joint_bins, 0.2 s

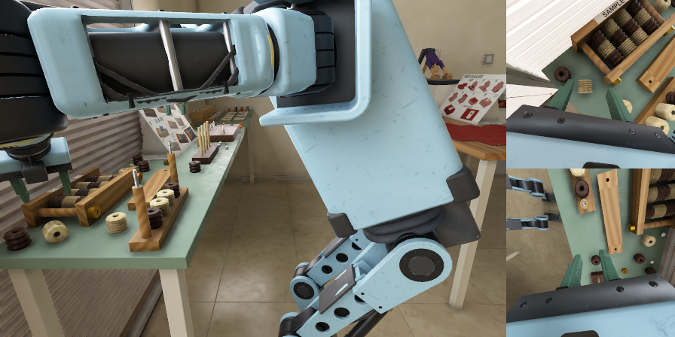R joints 122 22 -80 100 97 -101 -30, 470 -59 1018, 0 -1 -100, 95 32 0, 32. L joints 113 63 -94 104 -96 51 2, 574 290 899, 41 -32 -85, -64 -77 -1, 60. Torso joints 399. Base. Camera -5 670 1109, 30 -90 -32, -95 -30 -5

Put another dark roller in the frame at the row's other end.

128 128 128 128 128 128 128 74 106 132 126 136 67 89 191 140 128 128 128 128
